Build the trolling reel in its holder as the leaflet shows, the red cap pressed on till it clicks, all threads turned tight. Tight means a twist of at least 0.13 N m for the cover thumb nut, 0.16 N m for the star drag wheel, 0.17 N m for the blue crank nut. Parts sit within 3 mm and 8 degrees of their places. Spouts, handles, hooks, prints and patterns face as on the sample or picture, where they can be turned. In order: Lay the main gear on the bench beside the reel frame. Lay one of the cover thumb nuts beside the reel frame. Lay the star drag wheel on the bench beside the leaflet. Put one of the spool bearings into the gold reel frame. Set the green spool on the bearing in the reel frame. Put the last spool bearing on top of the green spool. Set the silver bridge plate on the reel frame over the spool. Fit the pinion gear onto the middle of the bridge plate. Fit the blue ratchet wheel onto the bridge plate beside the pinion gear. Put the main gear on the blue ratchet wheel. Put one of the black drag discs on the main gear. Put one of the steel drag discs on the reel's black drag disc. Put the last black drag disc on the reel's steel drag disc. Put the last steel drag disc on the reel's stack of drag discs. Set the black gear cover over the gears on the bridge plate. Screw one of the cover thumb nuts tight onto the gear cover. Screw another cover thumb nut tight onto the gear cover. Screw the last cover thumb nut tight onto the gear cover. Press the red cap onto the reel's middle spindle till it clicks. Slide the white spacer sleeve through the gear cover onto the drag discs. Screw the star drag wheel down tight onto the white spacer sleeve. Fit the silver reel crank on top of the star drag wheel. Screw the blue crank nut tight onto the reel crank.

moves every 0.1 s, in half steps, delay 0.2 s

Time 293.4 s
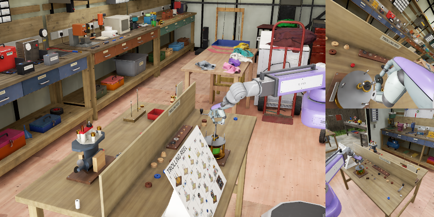C521 R570684668500600499436501577005t517529605i518565605m507533574r492529566l483531559e614632658

hold
hold
R502516501
R502536501
R501552503
R501554503
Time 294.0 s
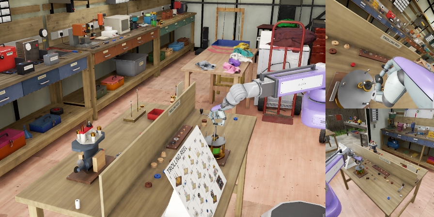C521 R570685668500600499436501577005t517529605i518565605m507533574r492529566l483531559e614633658

R502552501
R502548501
R502536501
R501524503
hold
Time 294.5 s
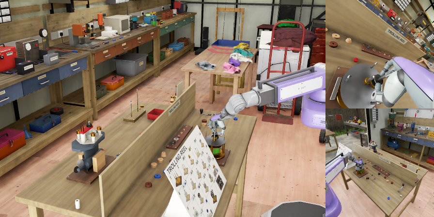C521 R570699668500600499436501577005t517529605i518565605m507533574r492529566l483531559e614644658

hold
hold
Rt500502499i500497499
Rt500501500i500499500r500500499
Rt500499500i500501500r500500499
Rr499500500
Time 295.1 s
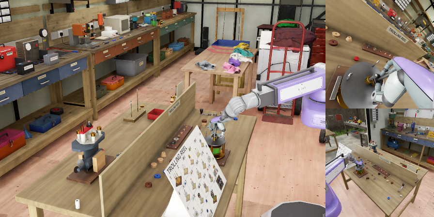C521 R570701668500600499436501577005t517529605i518564605m507533574r492529566l483531559e614647658

Rt500498500i500502501r499500500
R502500501t500498500i500502501r500500499
Rt500496500i499505501r501500500
Rt499494500i498510500m500501505r500500503l500500504
Rt499493502i498511500m500502508r499500505l500500505
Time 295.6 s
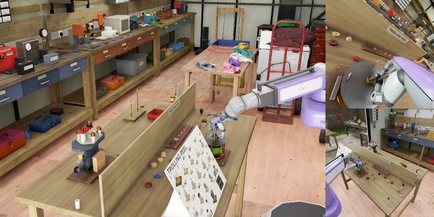C521 R570701668500600499436501577007t517527605i518566605m507533574r492529567l483531559e614647658

Rt499495501i499506500m500503509r499500506l499501508
Rt499497500i500501500m500502507r499500505
Ri500498500m500501505r500501503
Rt499499499m500501503r500501503l500501502
Rm500501502l500501502
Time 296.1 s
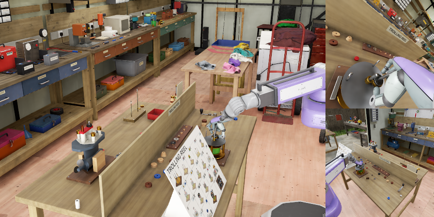C521 R570701668500600499436501577021t517519606i516576605m507535583r492529574l482532566e614647658

Rt500500499r500501502
Rr500501502l501500503
Rt500501499
Rt500501499
R502482501l500500501
R502458501
R502432501
R501418503
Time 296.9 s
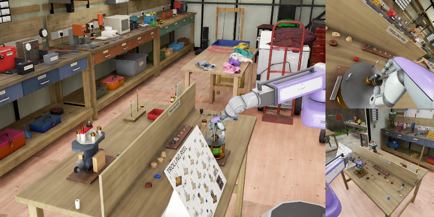C521 R570699668500600499436501577019t517521605i517575605m507536586r492531579l482532570e614646658

R486420508500502500500
R465430516500506500500
R438464526500510500500
R418502533502514501500
R408536538502518501500
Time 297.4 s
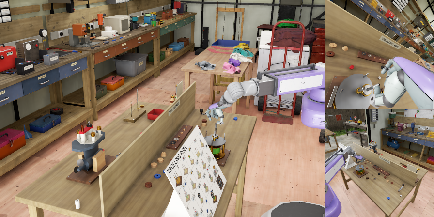C521 R566682669500600499438501579019t517521605i517575605m507536586r492531579l482532571e611632659

R411556536499518502500
R414566535499518502500
R417568534499518502500
R419566535502518501500
R420566536502520501500
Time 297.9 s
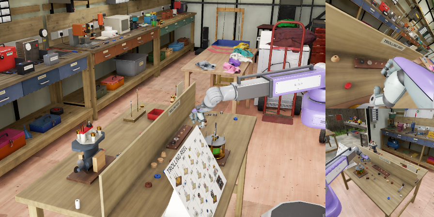C521 R544693678500600499450501587019t517521605i517575605m507536586r492531579l482532571e588639662

R418560540502520501500
R419554543499518502500
R426544542499514502500
R444534532
R466520522
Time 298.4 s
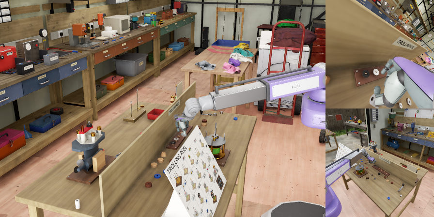C521 R523709687500600499465501594019t517521605i517575605m507536586r492531579l482532571e563653667

R487508511
hold
hold
hold
hold
hold
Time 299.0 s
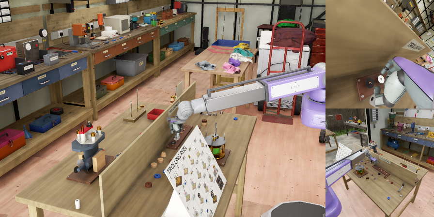C521 R517713691500600499467501594019t517521605i517575605m507536586r492531579l482532571e554658671

R503496499
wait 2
R502498501500502500500
R500510500500510500500
R498524499500518500500
R495536497500522500500
R497538498501522498500
R498536499501516498500
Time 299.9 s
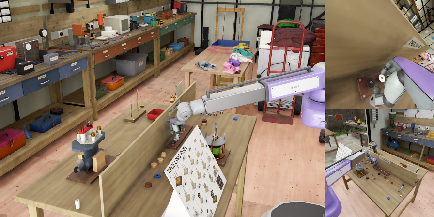C521 R517715691500600499472500596019t517521605i517575605m507536586r492531579l482532571e553660670

R500528500
R503516499500502500500
hold
R502498501
Rt500502499i500498500
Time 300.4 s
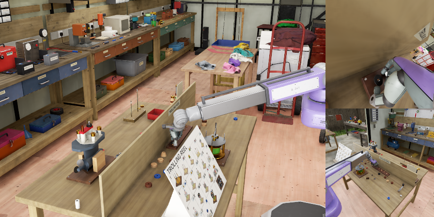C521 R516723690500600500483500599019t517521605i517575605m507536586r492531579l482532571e548667668

Rt501505499i501495500
Rt501508500i501492500
Rt501504500i501495500
Rt500502500i500495500
Ri501496499
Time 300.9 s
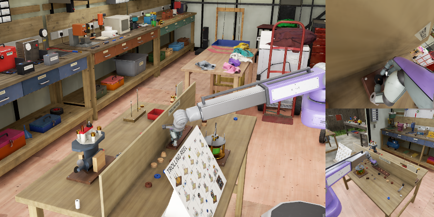C521 R516723690500600500483500599011t518527604i518569605m507536586r492531579l482532571e548667668

Rt500501500
Rt500503500
Rt500504500i500499500
Rt500501499i500498499r500500499
Rt500503498i500495498m500498496r500499496l501499497
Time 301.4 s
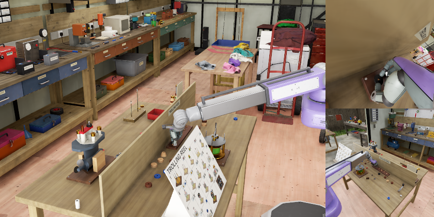C521 R516723690500600500483500599007t517528605i519565605m507536586r492531579l482532571e548667668

hold
Rt500504498m500498496r500499496l502499496
Rm500498496r500499496l502499496
Rm500498496r500499496
Rt500503498m500499496r500499496l501499496
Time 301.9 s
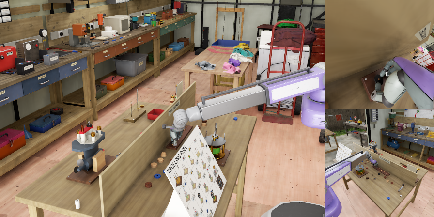C521 R516723690500600500483500599006t518529604i518565605m507535583r492531575l482531567e548667668

R504498500m500499496r500499496
R505496499
R507496497m500500497r500499496l500501498
hold
Rm500500497r500500497
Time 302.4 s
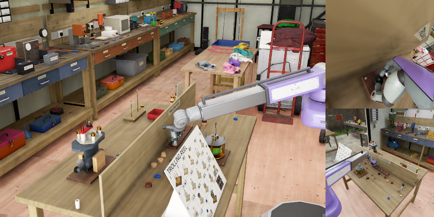C521 R516723690500600500483500599004t518529604i518565605m507532577r492529570l483530562e548667668

hold
hold
R502486501r499500498l501500500
R502476501
R502470501
R504470500
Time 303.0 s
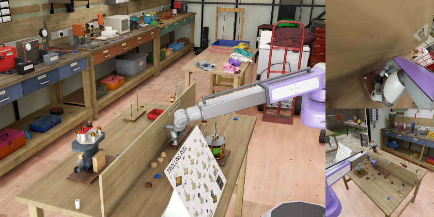C521 R516722690500600500483500599004t518529604i518565605m507533574r492529568l483531560e549666667

R509468496
R518464490
R537454478500494500500
R554444467500488500500
R571436463500480500500
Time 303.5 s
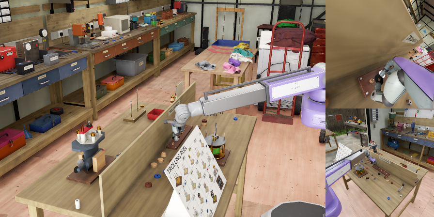C521 R518714688500600500483500599004t518529604i518565605m507533574r492529567l483531559e550660667

R578434463500472500500
R585436467500468500500
R587436468500468500500
R588436473500474500500
R589434476500480500500
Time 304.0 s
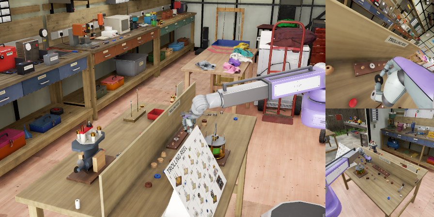C521 R534701680500600500465500594004t518529604i518565605m507533574r492529567l483531559e571647661

R589432479500486500500
R590434481498490499500
R590444477498488499500t498502498i501494497r500501498
R587456475500482500500
R571478475500478500500
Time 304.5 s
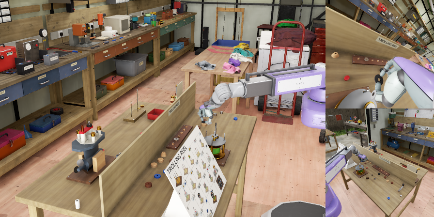C521 R558683673500600500449500586004t518529604i518565605m507533574r492529567l483531559e597634659

R548496477500476500500
R523506485499484497500
hold
R502500501
hold
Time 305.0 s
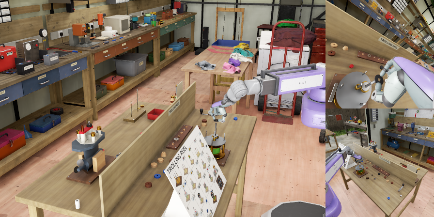C521 R570680668500600500437499577004t517529604i518565605m507533574r492529567l483531559e615630658

hold
hold
R501498503
R501500503
hold
R501500503
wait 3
R500504500499500502500
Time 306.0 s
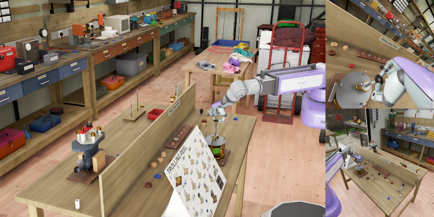C521 R570681668500600500436500577004t517529604i518565605m507533574r492529567l483531559e614630658

R498510499
R498514499
R500512500
R502508501
hold
hold
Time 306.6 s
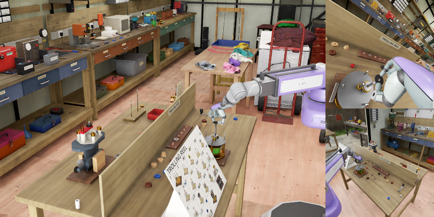C521 R570683668500600500436500577004t517529604i518565605m507533574r492529567l483531559e614632658

Rt500502499
hold
R501508503
R501526503
R501542503
